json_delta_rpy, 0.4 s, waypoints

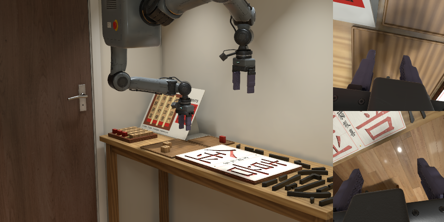R 325 -399 382, 0 0 -100, 0 -100 0, 94. L 369 235 90, -1 0 -100, 25 -97 -1, 44. Base. Camera -797 -2146 692, 40 90 -19, 91 -41 -2

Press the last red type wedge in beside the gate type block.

{"right": {"position": {"x": 0.1, "y": -0.1, "z": 0.1}}, "left": {"position": {"x": 125.5, "y": -75.2, "z": -0.3}, "rotation": {"roll": -0.2, "pitch": -0.2, "yaw": -0.1}}}
